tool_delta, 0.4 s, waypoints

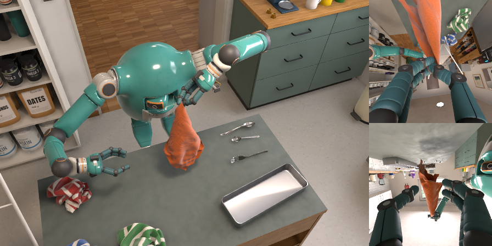R -249 1082 742, 91 26 31, -32 0 95, 46, tips 0 -32 146, 12 31 147, -12 31 146. L -13 842 825, -68 64 -35, 32 -17 -93, 0, tips 0 2 144, 12 -1 147, -12 -1 146. Base. Camera 2101, -1 76 66, 100 1 0

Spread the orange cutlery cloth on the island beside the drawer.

R500500500t500500500i500500500m500500500 Lt500477485i500521488m500520489 B500500500
